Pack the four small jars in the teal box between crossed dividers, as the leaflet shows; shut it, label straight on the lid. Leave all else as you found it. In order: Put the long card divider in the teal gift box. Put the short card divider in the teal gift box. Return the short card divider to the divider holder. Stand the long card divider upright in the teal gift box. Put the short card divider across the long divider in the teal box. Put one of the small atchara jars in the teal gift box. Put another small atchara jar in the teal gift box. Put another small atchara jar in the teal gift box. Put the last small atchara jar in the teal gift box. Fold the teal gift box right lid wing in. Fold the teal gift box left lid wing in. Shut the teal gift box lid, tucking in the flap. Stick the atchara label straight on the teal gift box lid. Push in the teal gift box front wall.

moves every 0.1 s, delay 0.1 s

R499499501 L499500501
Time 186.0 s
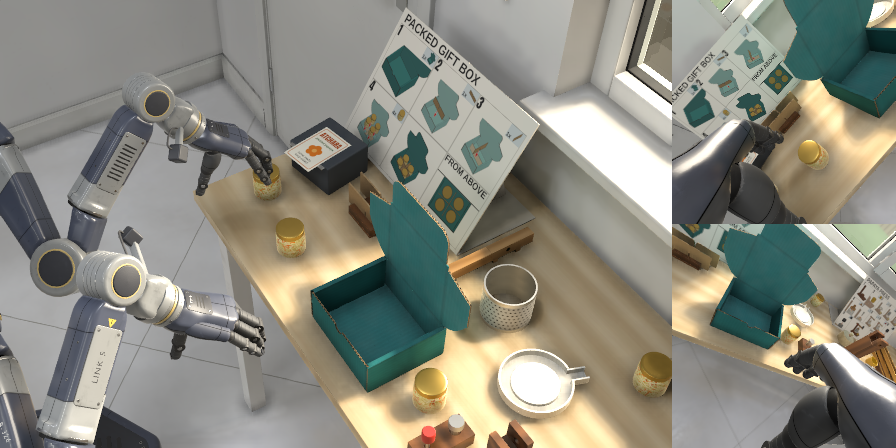C547 R453772441500600500597500525096t515488623i521606624m504606625r487607622l472604602e411759368 L452778530500600500403500475096t515512623i521394624m504394625r487393622l472396602e388775482

hold
Li501500500r500511501l500502501
Li502500500m501500500r500542494l502524507
Lm502500500r502564467l506554496
Li502500500r503553448l507562468
Lr502525453l504540454
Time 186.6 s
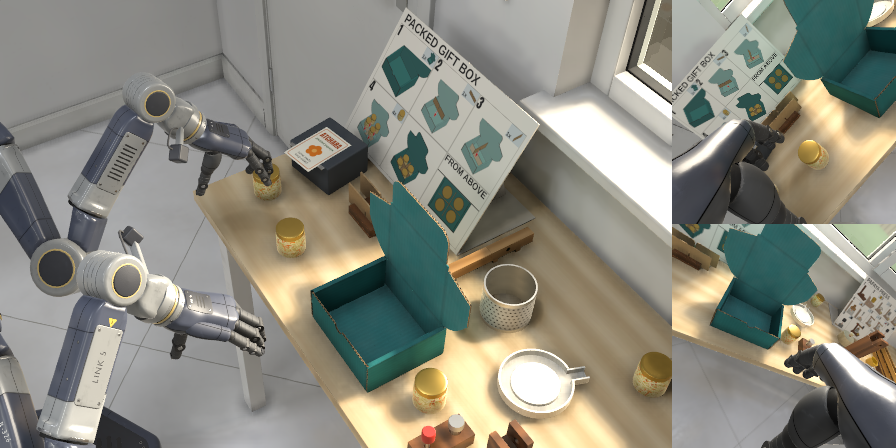C547 R453772441500600500597500525096t515488623i521606624m504606625r487607622l472604602e411759368 L452778530500600500403500475096t515512623i523395624m505394625r488435615l474421609e388775482

Lr501504475l502513464
hold
Lr500500498
Rm500498500 Lr500500498l501500498
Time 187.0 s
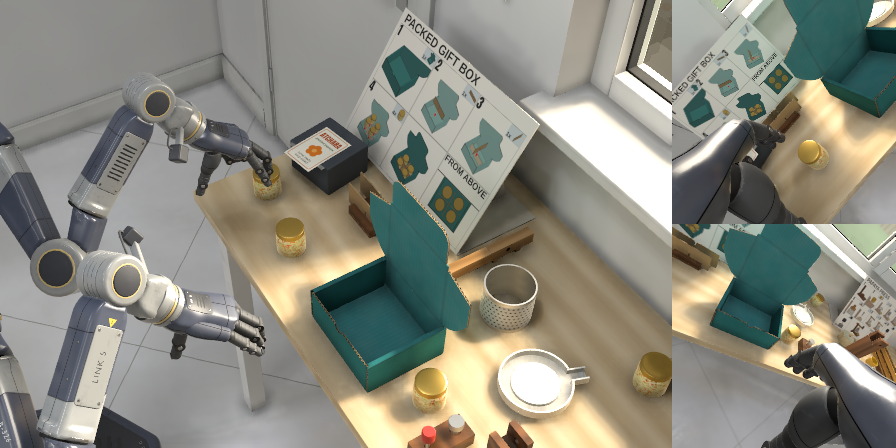C547 R453772441500600500597500525096t515488623i521606624m504606625r487607622l472604602e411759368 L452778530500600500403500475096t515512623i524395624m506394625r490460568l479461563e388775482

Ri498500500m500481499r500489501l500498501
Ri496500500m500456485r500458494l502476507 Ll500500498
Ri495500500m502444462r502436467l506446496 Ll500500498
Rm502457456r503447447l507438468
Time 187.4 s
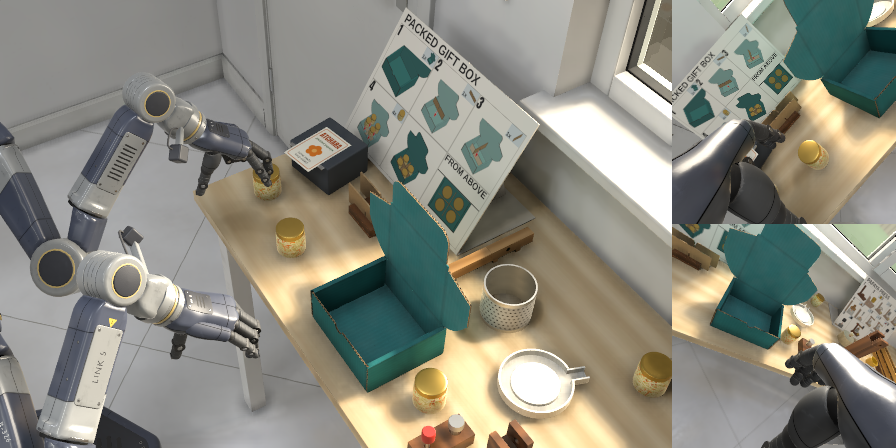C547 R453772441500600500597500525087t515488623i518605624m504574618r487579621l473591608e411759368 L452778530500600500403500475096t515512623i524395624m506394625r490460566l479461561e388775482

Ri498500500m502481467r502475452l504460454
Rm501495486 Ll500500499
Rm500498493l501500485
Rm500500495r500500498l501500497
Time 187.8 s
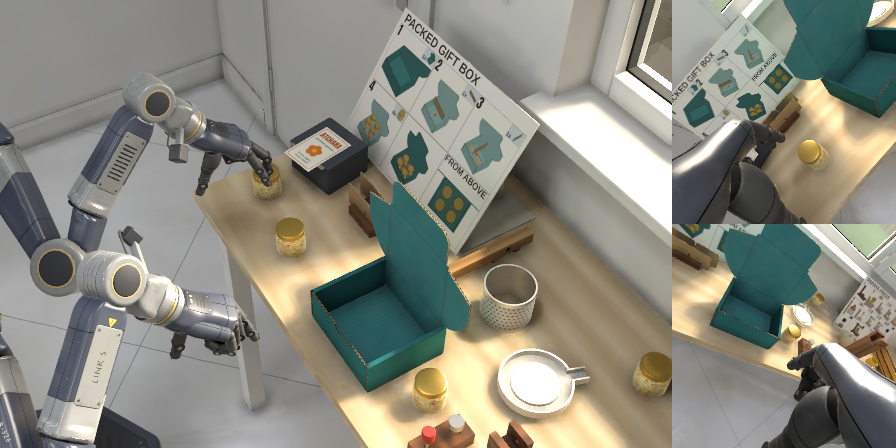C547 R453772441500600500597500525072t515488623i516605624m506544578r490540568l478539564e411759368 L452778530500600500403500475096t515512623i524395624m506394625r490460566l479461560e388775482

Rl501500498 L499498501
L501496501499500498500
Rl500500498 L504493501499499496500e503501504
Rl500500498 L507490502498499495500e505503507
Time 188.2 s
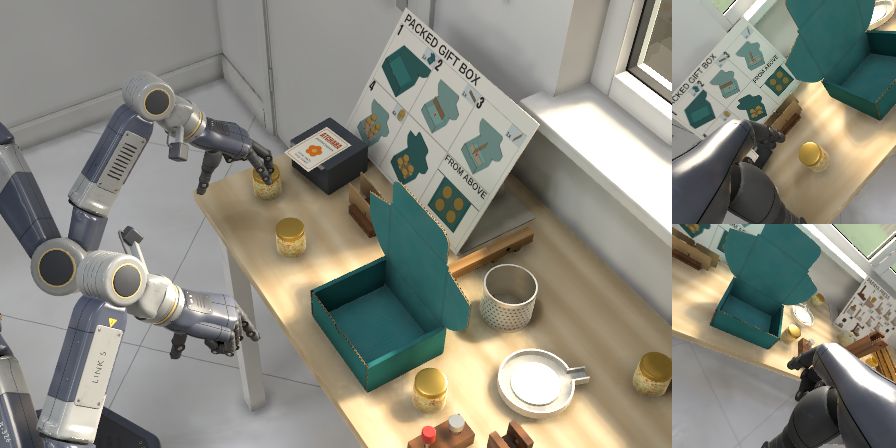C547 R453772441500600500597500525072t515488623i516605624m506544574r490540567l479539562e411759368 L452777530502600499403501474096t515512623i524395624m506394625r490460566l478461560e389775482

L510485502498499493500e507503510
L513480502497498490500e509503512
L515477502496499489500e510504515
L516473501495499488500e512503518
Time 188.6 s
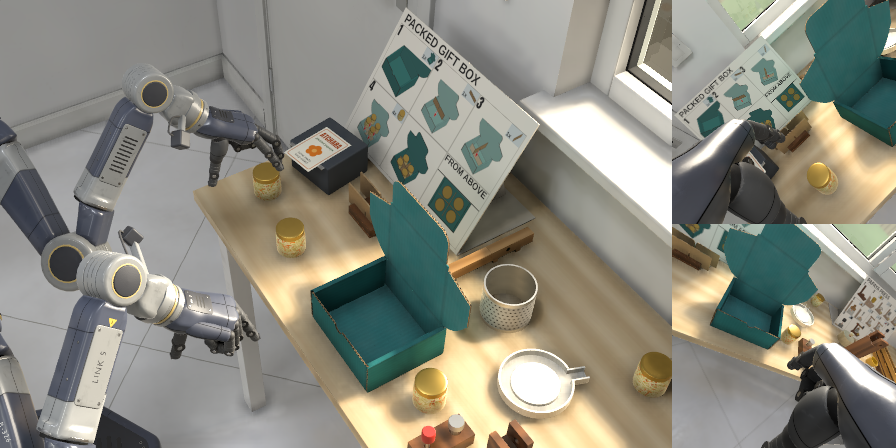C547 R453772441500600500597500525072t515488623i516605624m506544574r490540567l478539560e411759368 L458769531514599496405512472096t515512623i524395624m506394625r490460566l478461560e391776486

L516469500494499486500e512504520
L516467499494500485500e512506523
L515466497494502485500e512506526
L514465494493503486500e512506530
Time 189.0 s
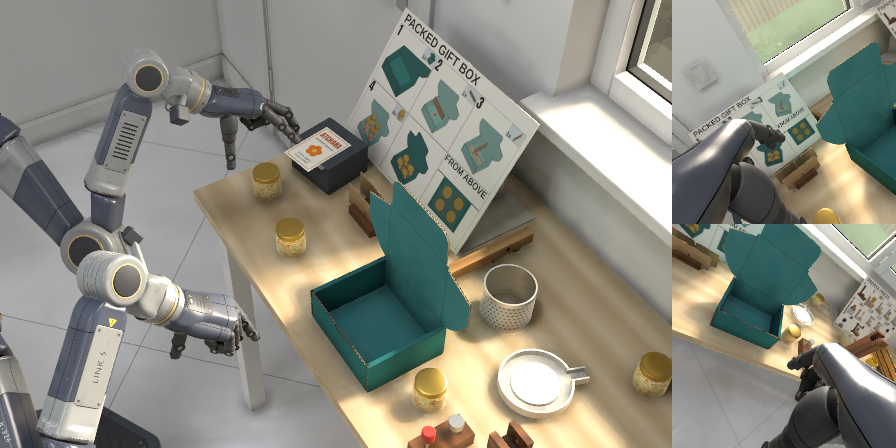C547 R453772441500600500597500525072t515488623i516605624m506544574r490540567l478539560e411759368 L468754530536592487410531470096t515512623i524395624m506394625r490460566l478461560e398778498

L511466491492505486500e511506533
L508469488492506488500e510507536
L505473485492507490500e508506538
L503479481492509492500e505506540
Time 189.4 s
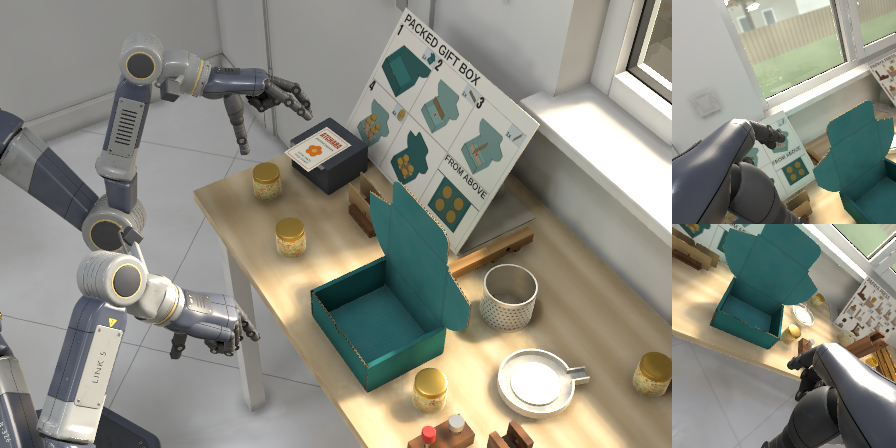C547 R453772441500600500597500525072t515488623i516605624m506544574r490540567l478539560e411759368 L473740524550583474414543474096t515512623i524395624m506394625r490460566l478461560e403780513

L500486478492510495500e502506541
L498493477492510499500e501504541
L497500477494510501500e499503539
L498507479497509503500e497502538
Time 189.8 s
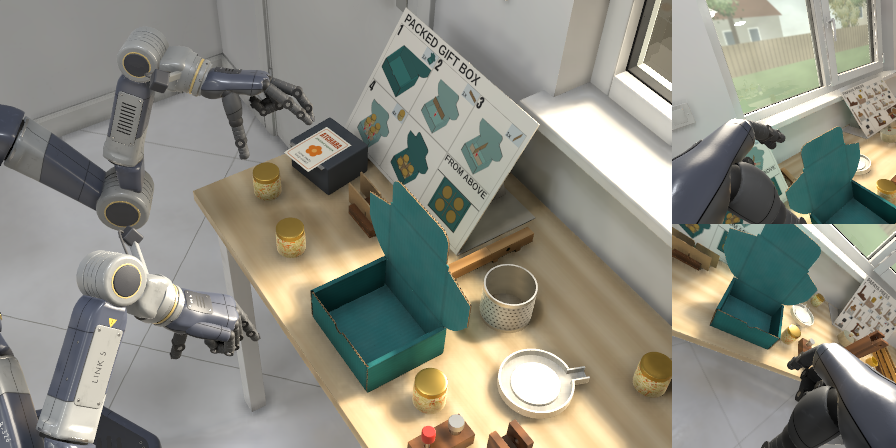C547 R453772441500600500597500525072t515488623i516605624m506544574r490540567l478539560e411759368 L473736514548578460412544481096t515512623i524395624m506394625r490460566l478461560e403782527

L499510482500506503500e496499537
L500509487502503502500e496496536
L501506494505500500500e497492536
L501501503507498496500e496488539
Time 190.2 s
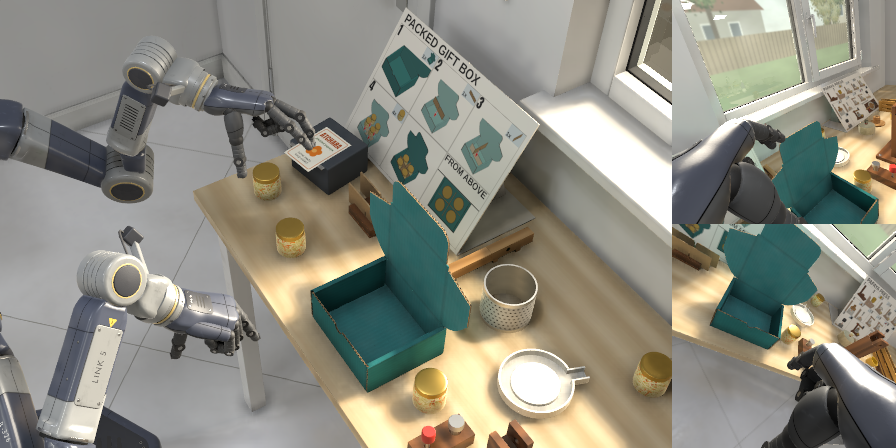C547 R453772441500600500597500525072t515488623i516605624m506544574r490540567l478539560e411759368 L473740507542581458409541488096t515512623i524395624m506394625r490460566l478461560e402781543

L499494511509496492500e494484544
L496490519510494490500e490479549
L492489524509494490500e485476551
L488492526509494491500e479475550
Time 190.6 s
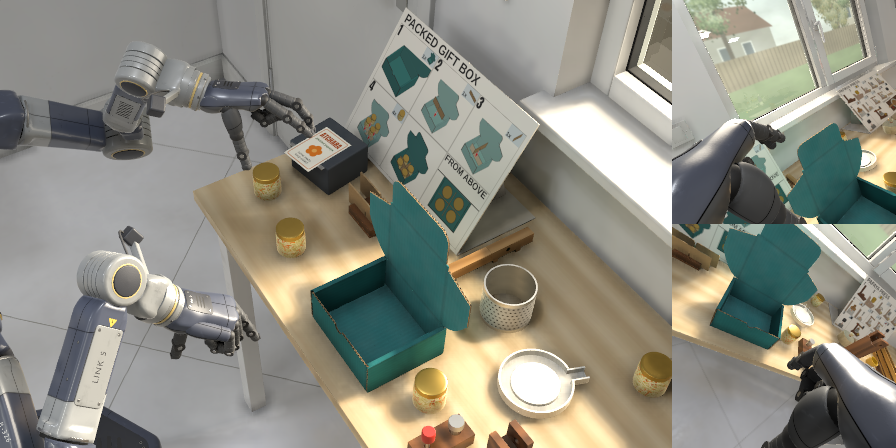C547 R453772441500600500597500525072t515488623i516605624m506544574r490540567l478539560e411759368 L473737514556579475417554488096t515512623i524395624m506394625r490460566l478461560e397772567

L486499526509495493500e474474547
L485506525509496496500e470474544
L484513525509496498500e467474539
L483519525508496500500e464474535
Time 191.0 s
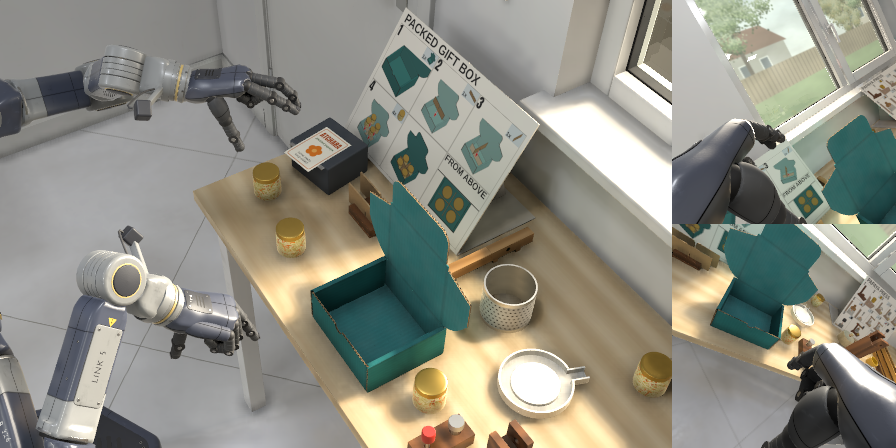C547 R453772441500600500597500525072t515488623i516605624m506544574r490540567l478539560e411759368 L468739525562577488422561490096t515512623i524395624m506394625r490460566l478461560e388763583

L481525525507496503500e462475531
L480529526506496505500e461475526
L478531526505496506500e460476522
L476532526504496507500e461477517
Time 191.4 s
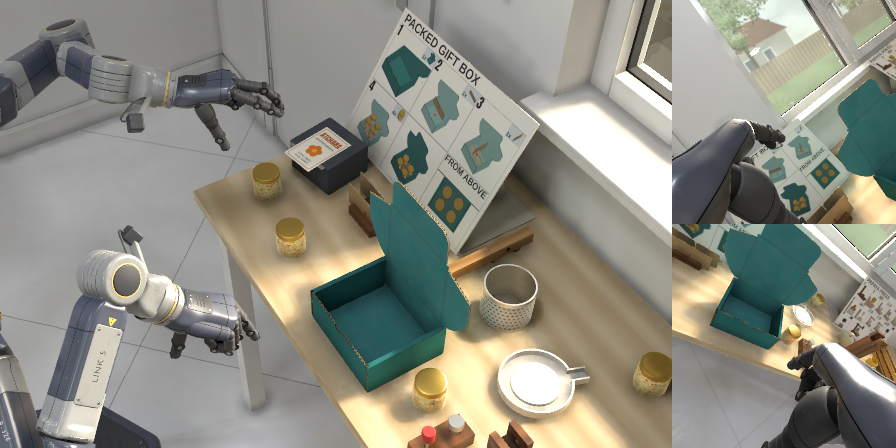C547 R453772441500600500597500525072t515488623i516605624m506544574r490540567l478539560e411759368 L459752538558581502419558491096t515512623i524395624m506394625r490460566l478461560e367750598

L475532525503496508500e462478513
L475531523501495509500e465480510
L474529521500495509500e469480506
L475527520500495508500e471483504
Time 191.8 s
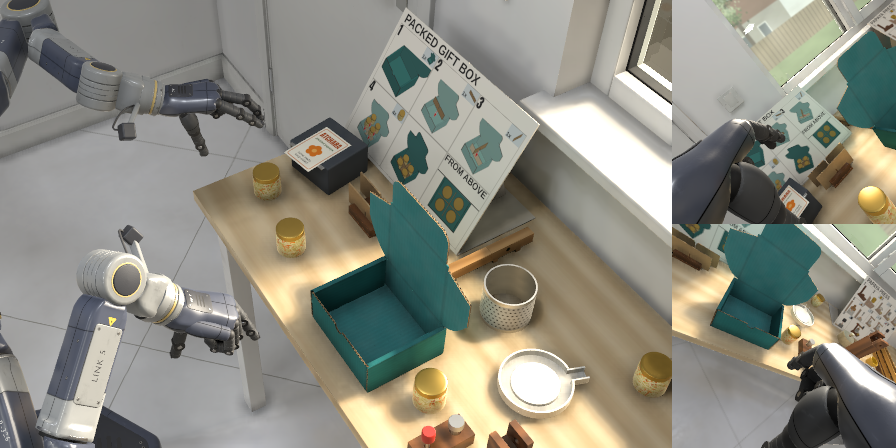C547 R453772441500600500597500525072t515488623i516605624m506544574r490540567l478539560e411759368 L449765547549587507414549487096t515512623i524395624m506394625r490460566l478461560e354743602

L476525518500496507500e472485502
L477521515499496507500e477486500
L479518512499496507500e482488500
L482514509499496505500e487489499
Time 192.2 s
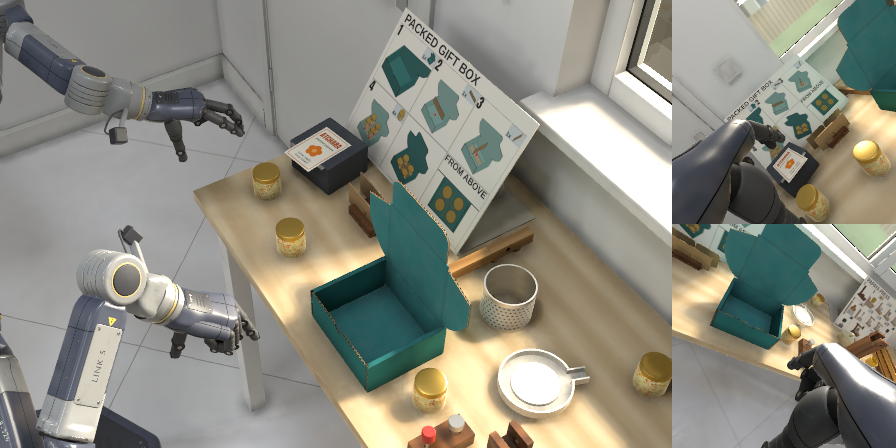C547 R453772441500600500597500525072t515488623i516605624m506544574r490540567l478539560e411759368 L438776555539592509410540480096t515512623i524395624m506394625r490460566l478461560e341737603

L486511507499497504500e489493499
L490507504499498503500e492496500
L494504502e496496500
L497501501
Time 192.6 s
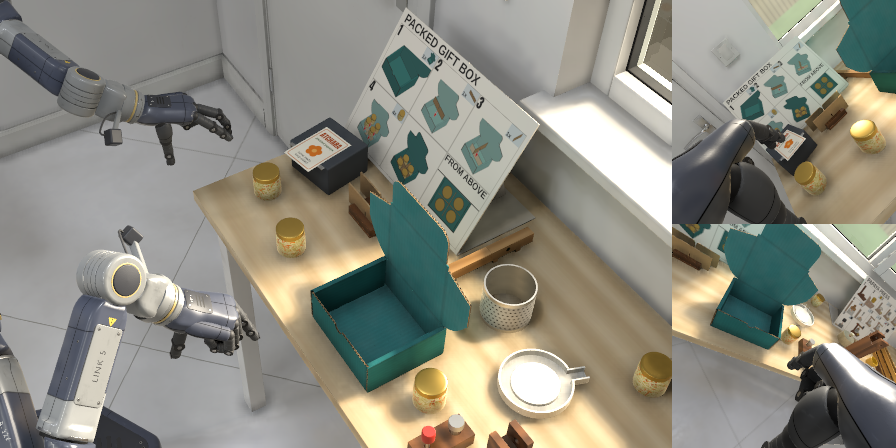C547 R453772441500600500597500525072t515488623i516605624m506544574r490540567l478539560e412759368 L433780558533594509409534476096t515512623i524395624m506394625r490460566l478461560e336733603

hold
hold
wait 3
L498499499
hold
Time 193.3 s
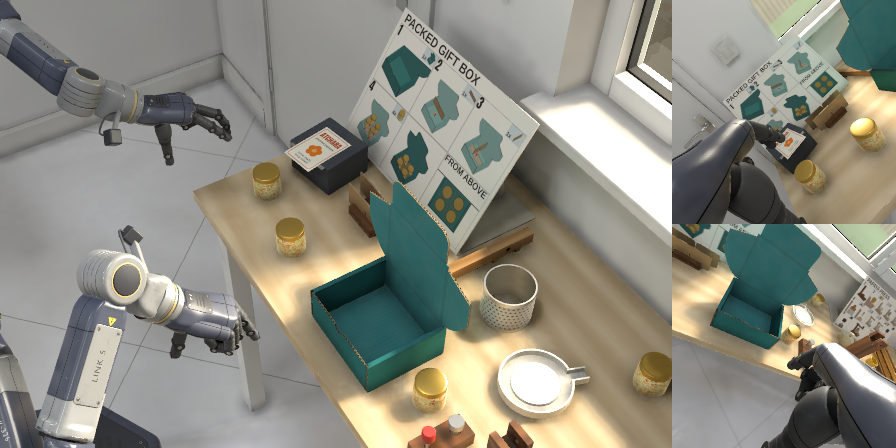C547 R453772441500600500597500525072t515488623i516605624m506544574r490540567l478539560e411759368 L432780558533594509409534476096t515512623i524395624m506394625r490460566l478461560e335733603

hold
hold
B501498501
B503491504
B506481509
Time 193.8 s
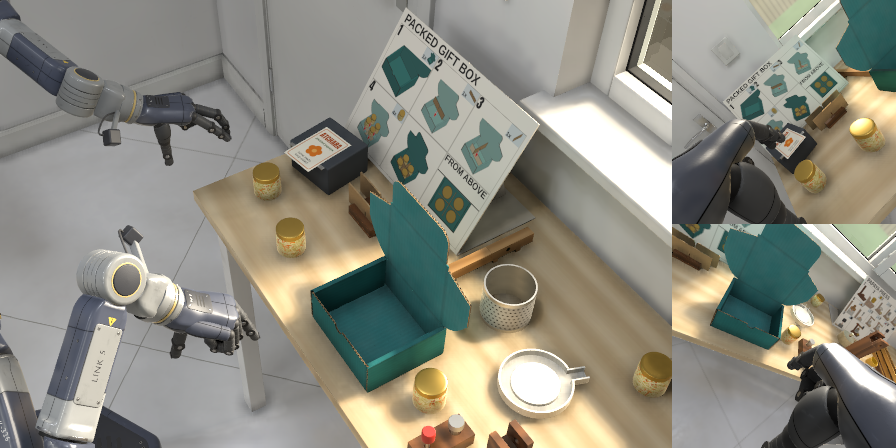C547 R453772441500600500597500525072t515488623i516605624m506544574r490540567l478539560e413759367 L432780557533594509409534476096t515512623i524395624m506394625r490460566l478461560e336733601

L501499497 B509470515
B512461520
B515453523
B518446526
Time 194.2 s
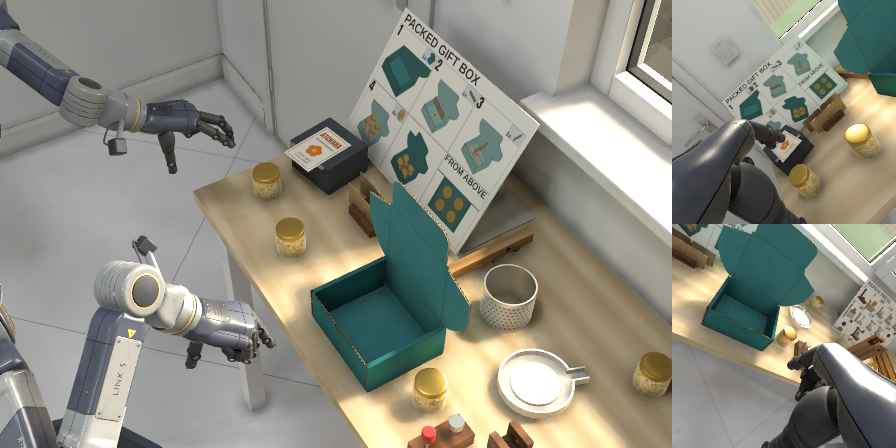C547 R461772436500600500596500529072t515488623i516605624m506544574r490540567l478539560e422759360 L435780551533594510410534472096t515512623i524395624m506394625r490460566l478461560e337733592

B520441529
B521439531
B521438531
B520438531
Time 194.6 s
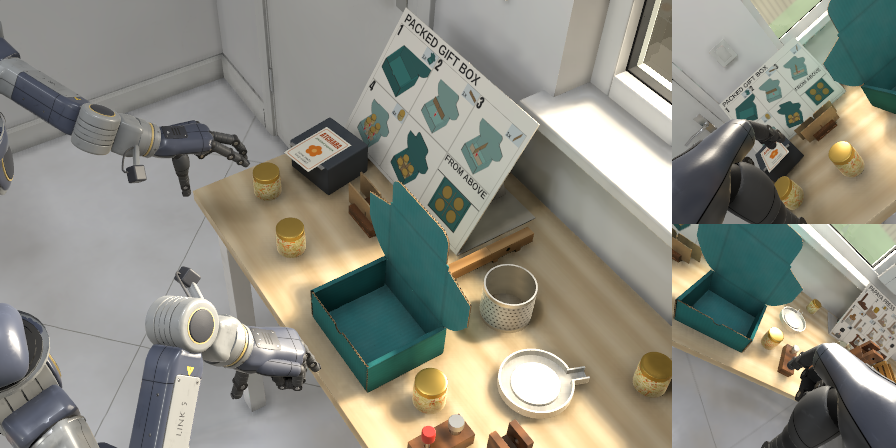C547 R481772423500600500592500539072t515488623i516605624m506544574r490540567l478539560e454759343 L444780535532594513413534464096t515512623i524395624m506394625r490460566l478461560e343733563

B519441529
B518446527
B516452524
B513459520
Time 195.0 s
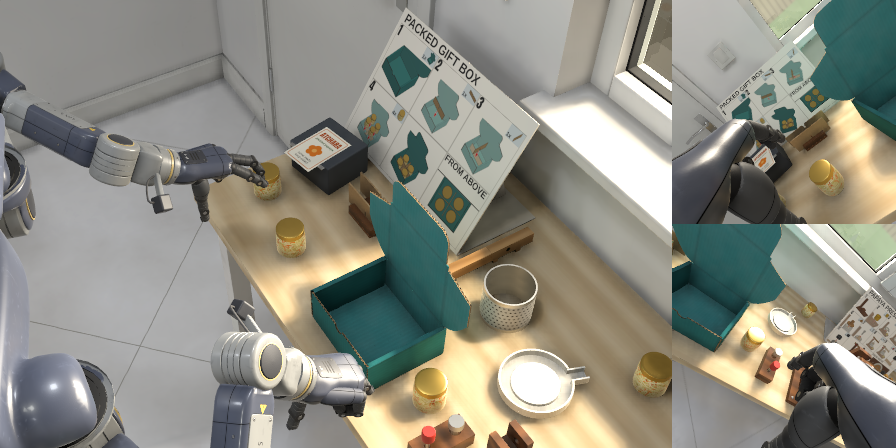C547 R500772413500600500589500546072t515488623i516605624m506544574r490540567l478539560e478759332 L454780522530594516417534456096t515512623i524395624m506394625r490460566l478461560e349733542

B510468516
B507479511
B504490505
hold
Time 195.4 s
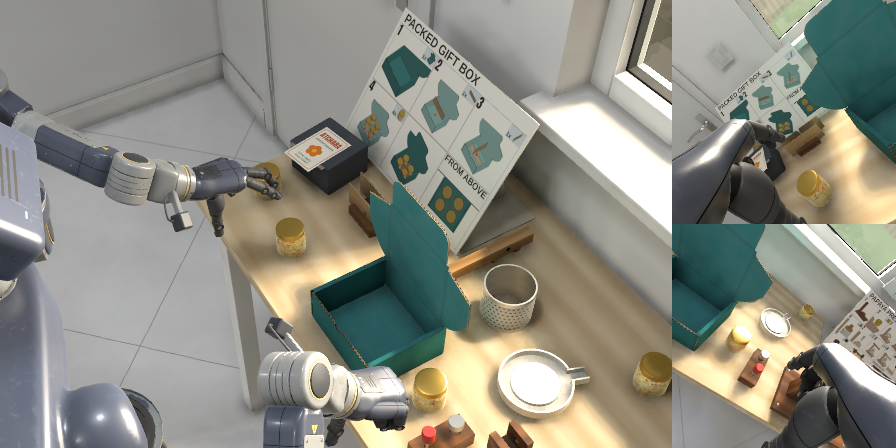C547 R509772409500600500587500550072t515488623i516605624m506544574r490540567l478539560e488759328 L458780516529594518419534453096t515512623i524395624m506394625r490460566l478461560e352733534

hold
hold
R500500498
hold
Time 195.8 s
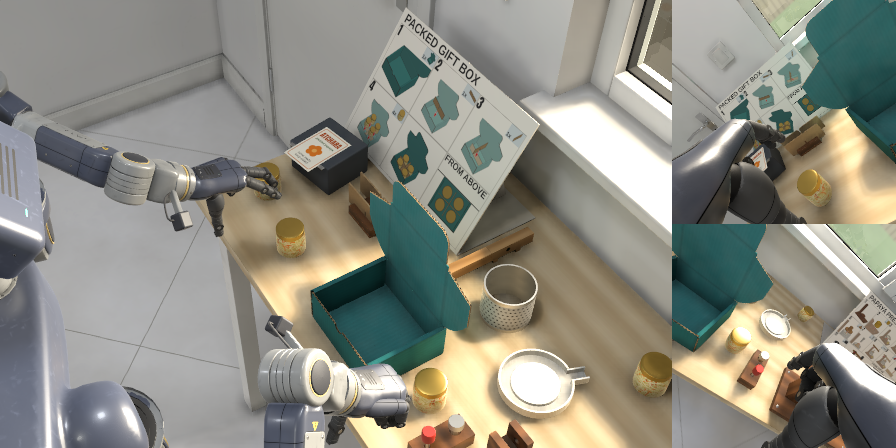C547 R509771410500600500586500550072t515488623i516605624m506544574r490540567l478539560e489759328 L458780517530594517419534453096t515512623i524395624m506394625r490460566l478461560e353733534

hold
hold
hold
L515505512499500502500t500495501i500508501m500505500
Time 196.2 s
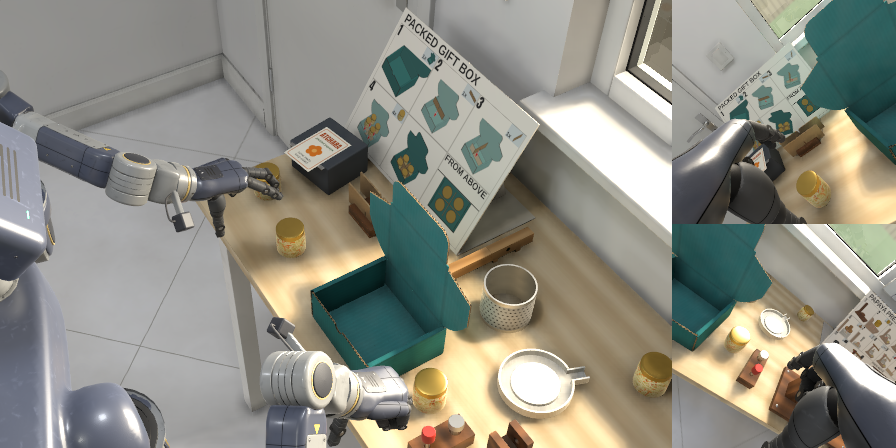C547 R509772410500600500586500550072t515488623i516605624m506544574r490540567l478539560e489759328 L458780516530594517419534453096t515512623i524395624m506394625r490460566l478461560e353733534

L531511524497500505500t500488501i500515501m500512500
L538514529496500506500i500514501m500512500e535494510
L538513529497500505500t500487500i500511500m500512500e535492508
L537513529497500505500t500487500i500511500m500512500e537495506
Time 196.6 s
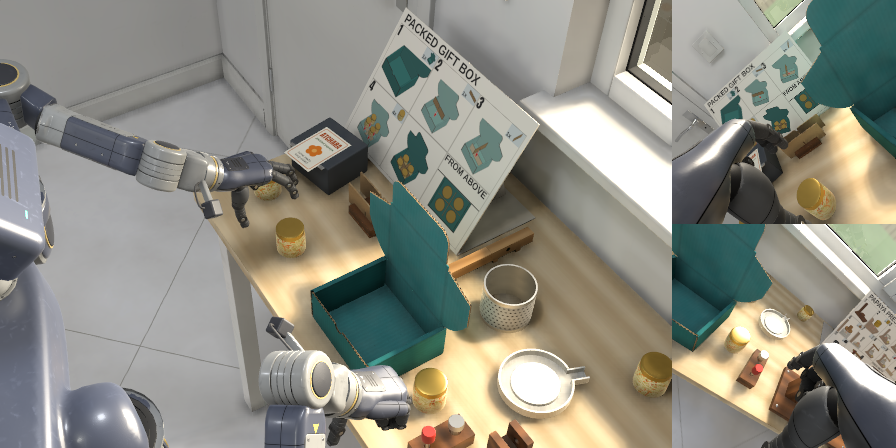C547 R509772410500600500586500550072t515488623i516605624m506544574r490540567l478539560e489759328 L471785526523596513417526452079t515501624i524409626m506405625r490460566l478461560e367731538

L537512529497499505500t500486500i500511500m500512500e537497505
L537512529497499505500t500486500i500511500m500512500e540498502
L537513529497500505500t500488500i500512500m500512500e541502500
L537513529497500505500t500490500i500512500m500512500e541504498
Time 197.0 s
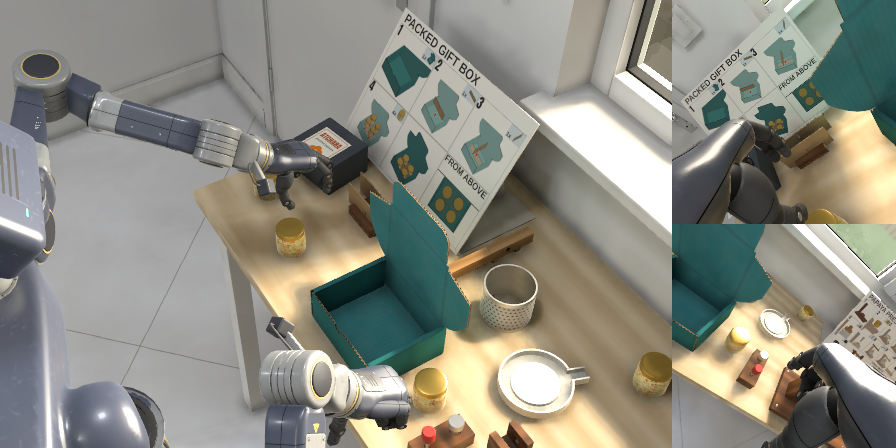C547 R509772410500600500586500550072t515488623i516605624m506544574r490540567l478539560e489759328 L485791537516598509415518450053t515487624i524421626m506418625r490460566l478461560e379730539

L537513529497500505500t500491500i500513500m500512500
L537514529497500505500t500491500i500506500m500511500
L537513529497500505500t500492500i500505500m500505500
L535512527497499505500t500497500m500504500
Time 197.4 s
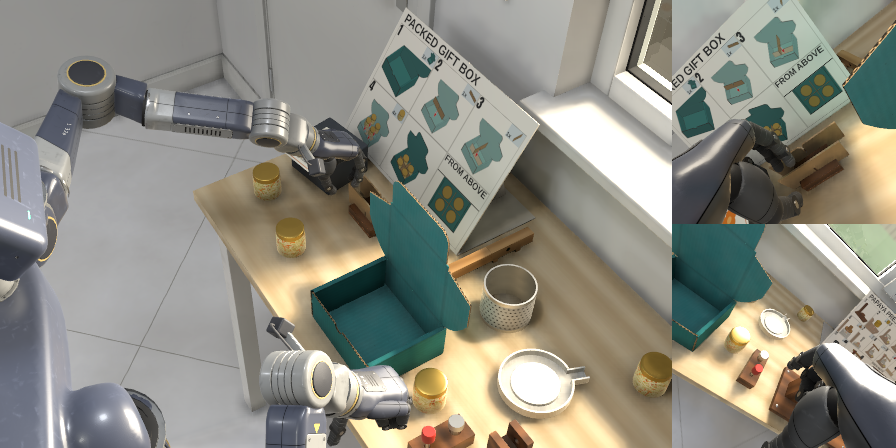C547 R509772410500600500587500550072t515488623i516605624m506544574r490540567l478539560e489759328 L504798552506600503414507449025t515474624i524435626m506434625r490460566l478461560e402735536

L532512525498499505500m500501500e547514480
L521508517499500503500t500496499i499503499m500504499r500500499l501500499
L508503507t500499500i500500499m500501500r500499500l501500500
Lt500499500i500499500
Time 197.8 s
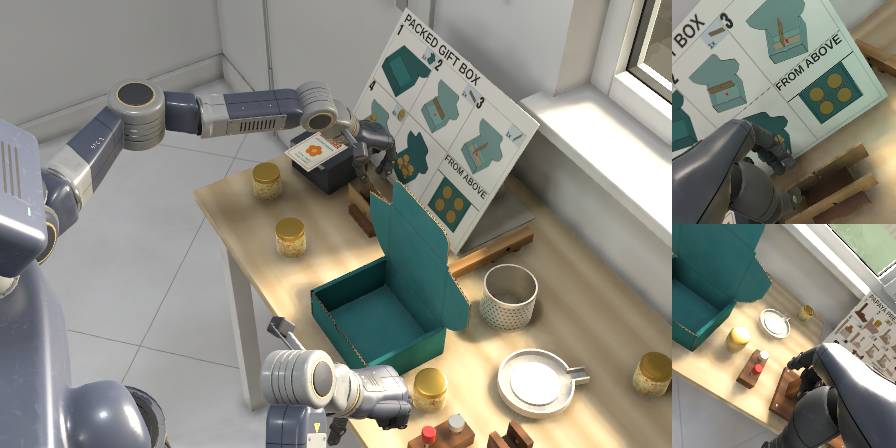C547 R509772410500600500587500550072t515488623i516605624m506544574r490540567l478539560e488759328 L515802560500600500414500449020t515471624i524437626m506436625r490460566l479461560e416739531

hold
hold
hold
L500514501
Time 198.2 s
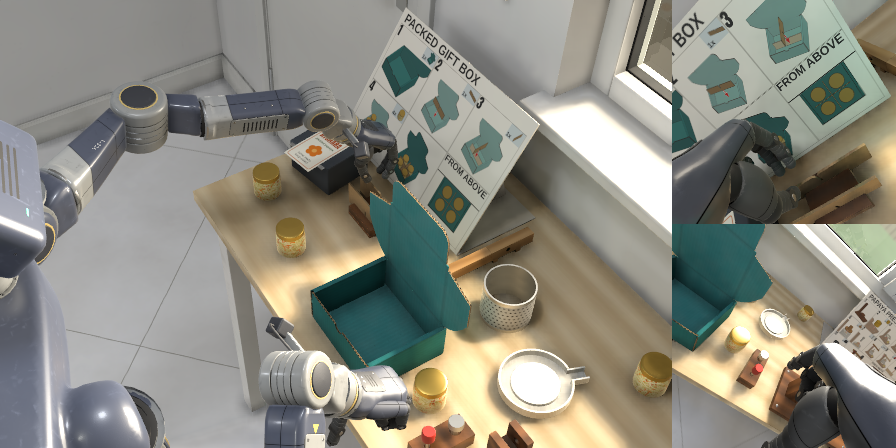C547 R509772410500600500586500550072t515488623i516605624m506544574r490540567l478539560e488759328 L515802561500600500414500449019t515470624i524436626m506437625r490459566l479461560e416740531

L501527502
L500529501
L499523500
L499513500
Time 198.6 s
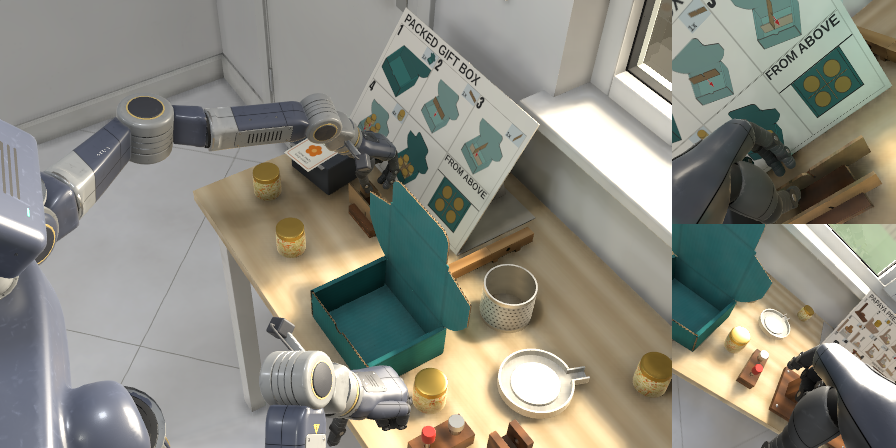C547 R509772410500600500586500550072t515488623i516605624m506544574r490540567l478539560e488759328 L516811562500600500414500449019t515470624i524436626m506437625r490459566l479461560e418745529

L499504499500500500500
hold
Lt500496500i500505500m500504500
Li500506500m500505500
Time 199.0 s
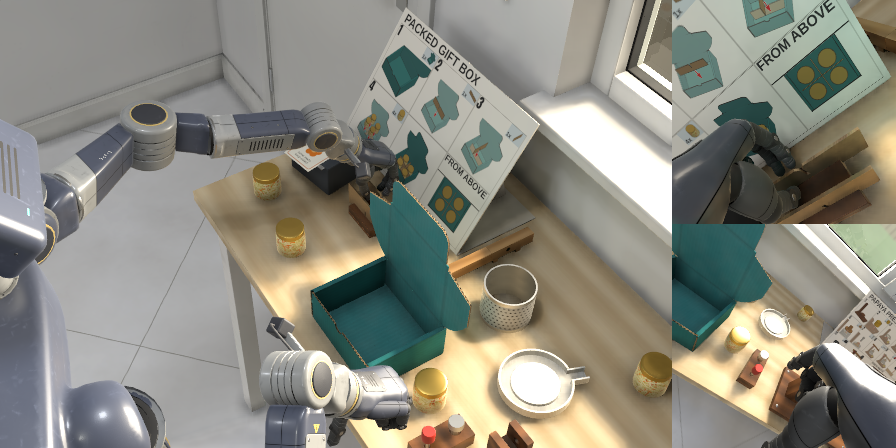C547 R509772410500600500586500550072t515488623i516605624m506544574r490540567l478539560e488759328 L516815562500600500414500449019t515470624i524436626m506437625r490459566l479461560e418747528

Lt500496500i500506500m500505500
Lt500496500i500506500m500505500
Lt500496500i500506500m500505500
Lt500496500i500507500m500505500
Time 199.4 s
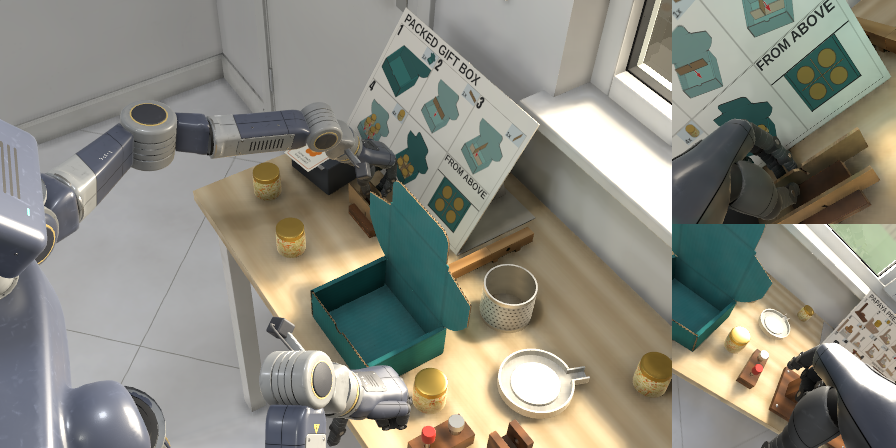C547 R509772410500600500586500550072t515488623i516605624m506544574r490540567l478539560e488759328 L516815562500600500414500449008t515466624i524443626m506442626r490459566l479461560e418747528

Lt500496500m500506499
Lt500496500
Lt500497499i499504499m500501499
Lt501492497i498505498m500502498r500500497l500500498
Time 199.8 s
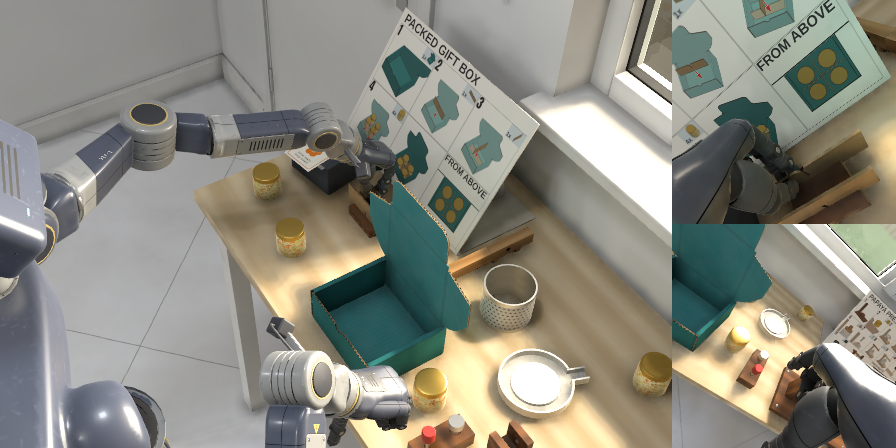C547 R509772410500600500586500550072t515488623i516605624m506544574r490540567l478539560e488759328 L516815562500600500414500449000t515463625i524448626m506448626r490459566l479461560e418747528

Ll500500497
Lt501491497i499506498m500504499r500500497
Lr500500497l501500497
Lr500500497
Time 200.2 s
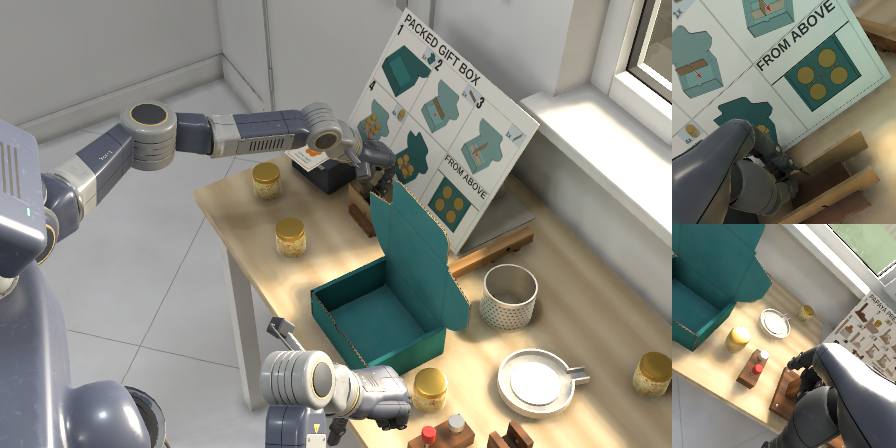C547 R509772410500600500586500550072t515488623i516605624m506544574r490540567l478539560e488759328 L516815562500600500414500449000t515462624i524448626m506448625r490460563l479461557e418747528

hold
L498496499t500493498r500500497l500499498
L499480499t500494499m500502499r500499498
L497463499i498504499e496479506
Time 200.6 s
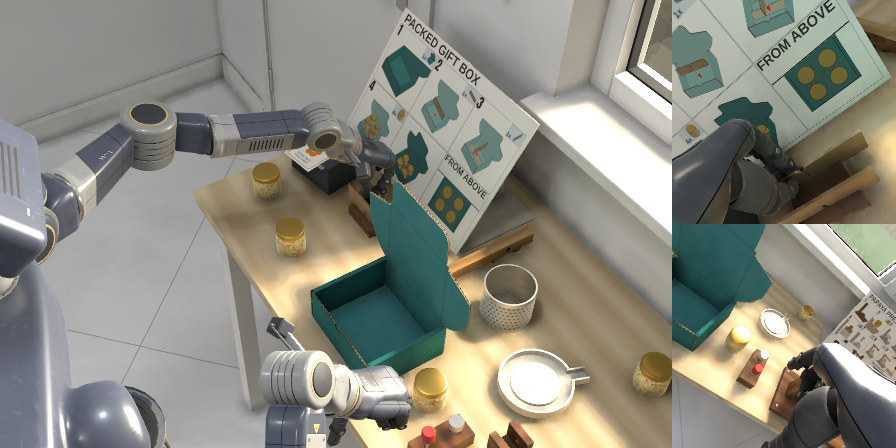C547 R509772410500600500586500550072t515488623i516605624m506544574r490540567l478539560e488759328 L516814562500600500414500449000t515463624i525449626m506448625r490460560l479461555e418747528

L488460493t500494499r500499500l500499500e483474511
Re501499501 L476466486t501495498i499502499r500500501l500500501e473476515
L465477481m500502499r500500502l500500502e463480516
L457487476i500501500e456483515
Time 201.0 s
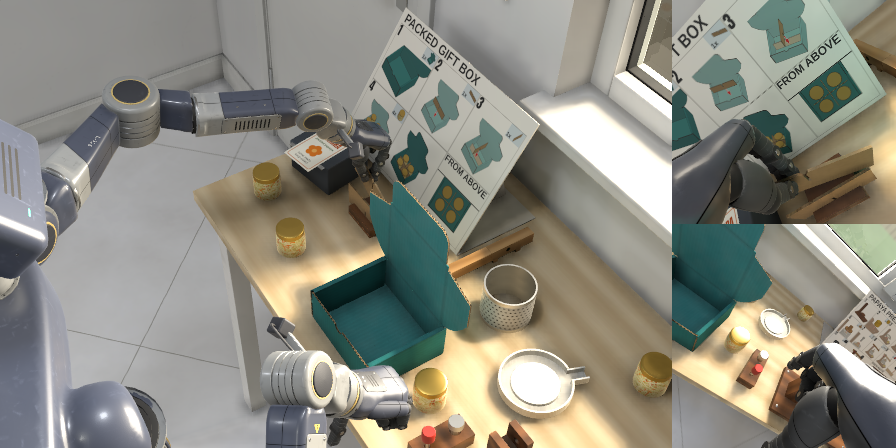C547 R509772410500600500586500550072t515488623i516605624m506544574r490540567l478539560e488759328 L511799559500600500414500449000t514464625i523451625m507448626r490459560l479460554e411737533

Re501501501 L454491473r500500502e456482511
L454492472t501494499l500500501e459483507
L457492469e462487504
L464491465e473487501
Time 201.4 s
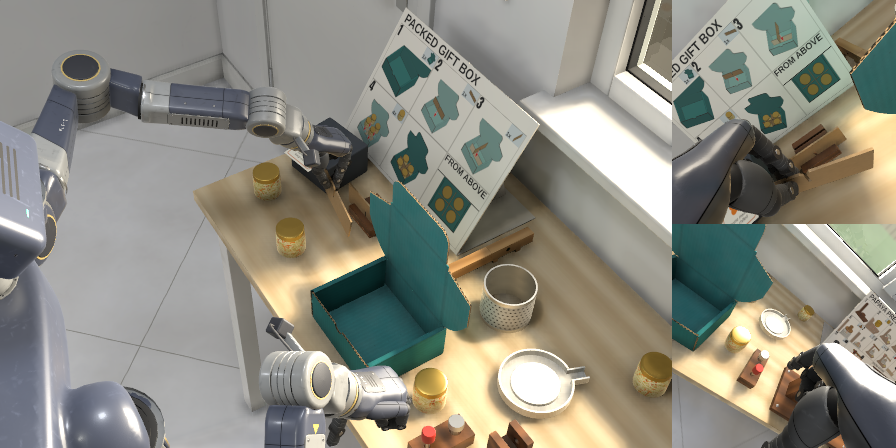C547 R509772410500600500586500550072t515488623i516605624m506544574r490540567l478539560e489759328 L490794546500600501414501449000t515464625i524451625m507448625r490459562l478460556e387727539

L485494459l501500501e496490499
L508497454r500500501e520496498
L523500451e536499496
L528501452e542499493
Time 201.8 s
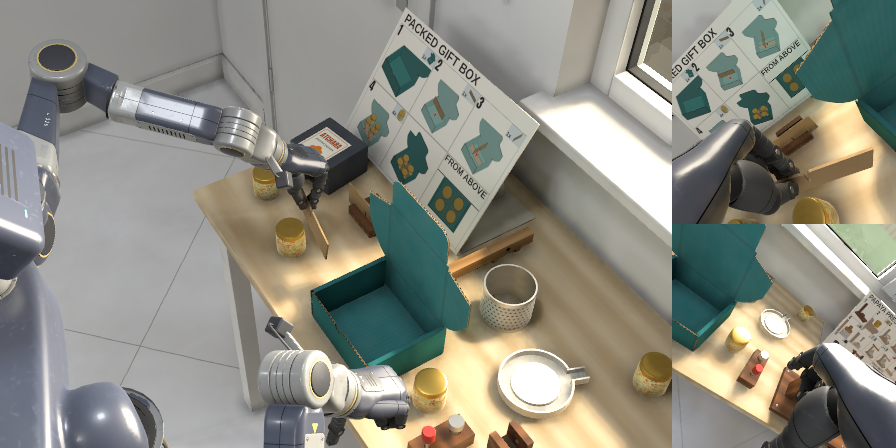C547 R509772410500600500586500550072t515488623i516605624m506544574r490540567l478539560e489759328 L487792528500600500414500449000t515464625i524451625m507448625r491459563l479460557e392724538

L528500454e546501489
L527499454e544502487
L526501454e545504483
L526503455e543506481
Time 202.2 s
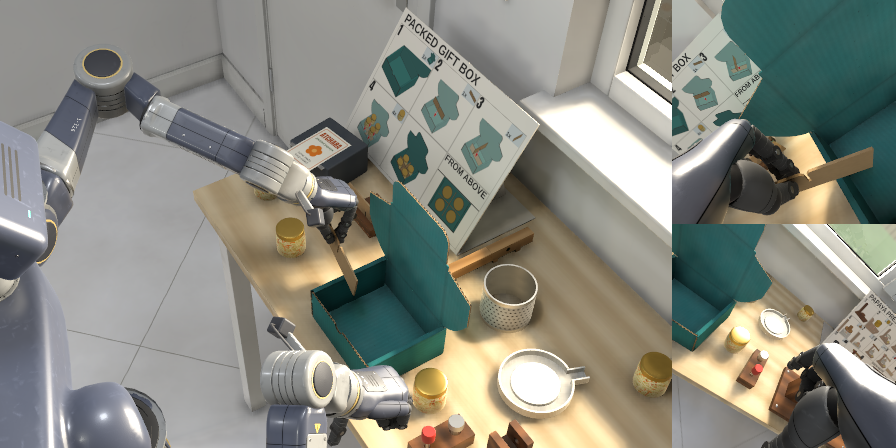C547 R509772410500600500586500550072t515488623i516605624m506544574r490540567l478539560e489759328 L499792508500600500414500449000t515464625i524451625m507448625r491459563l479460557e411725532

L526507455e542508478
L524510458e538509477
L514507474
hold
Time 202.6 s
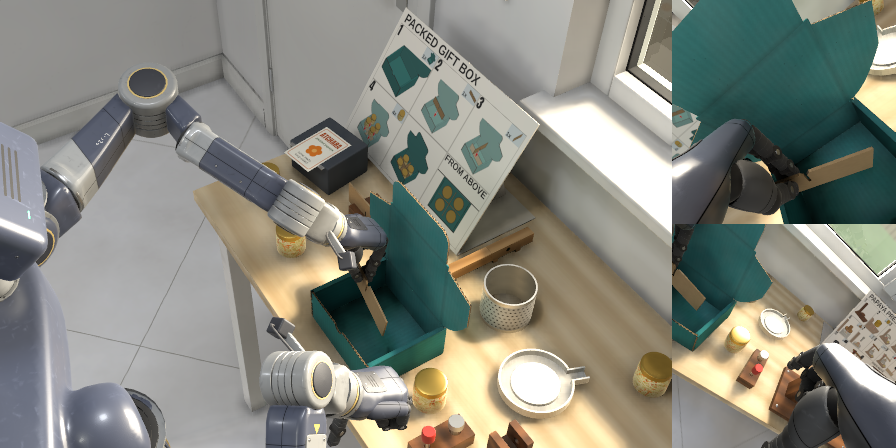C547 R509772410500600500587500550072t515488623i516605624m506544574r490540567l478539560e489759328 L511796489500600500414500449000t515464625i524451625m507448625r491459563l479460557e427728524

L498499500
hold
hold
hold
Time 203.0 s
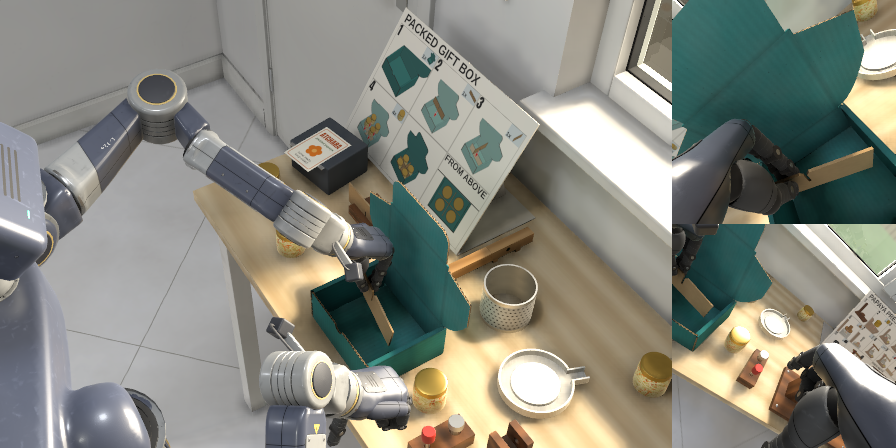C547 R509772410500600500586500550072t515488623i516605624m506544574r490540567l478539560e489759328 L511796489500600500414500449000t515464625i524451625m507448625r491459563l479460557e427728524

L500508502495495496500
L501518505490491492500
L500525506489491492500
L500528505491493493500e493522505
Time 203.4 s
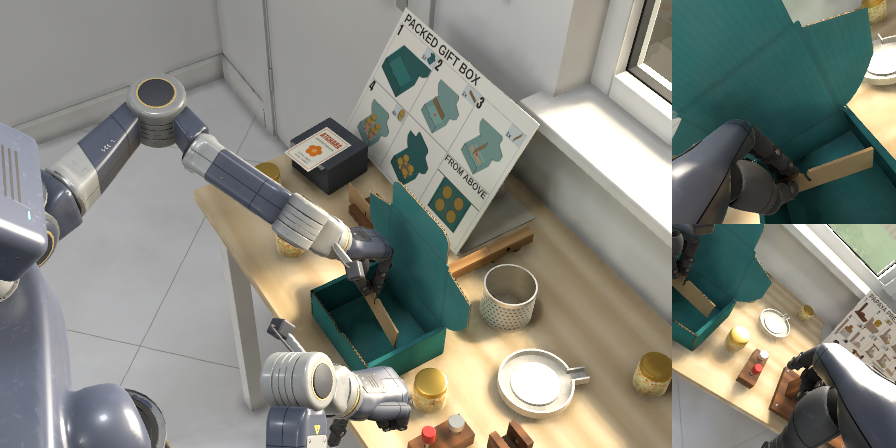C547 R509772409500600500586500550072t515488623i516605624m506544574r490540567l478539560e489759328 L512801490507599491419501442000t515464625i524451625m507448625r491459563l479460557e424735526

L500529503495496496500
L499528500
L499521499
L499512500
